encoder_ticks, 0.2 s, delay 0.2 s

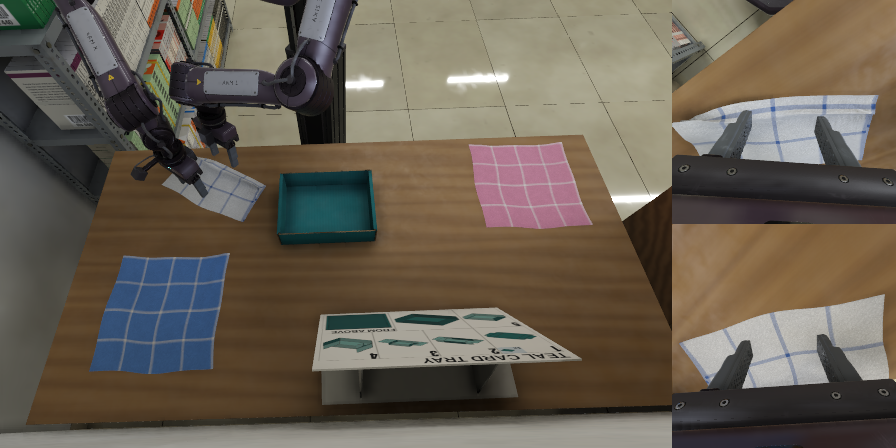R joints 71 13 -109 71 -61 -9 -25, 469 -40 60, 0 3 -100, -11 -99 -3, 69. L joints 52 9 -94 87 -76 -46 157, 349 -27 60, 15 3 -99, 10 99 5, 68. Torso joints 878. Base. Camera 748 585 871, -40 -25 -88, -50 87 -2
2860,2192,807,2858,1352,1942,1766,69,2636,2154,984,3034,1189,1526,3837,68,878,0,0,2048

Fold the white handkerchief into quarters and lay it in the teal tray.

2866,2138,777,2800,1348,1984,1655,69,2617,2142,1015,2984,1215,1523,3890,68,878,0,0,2048
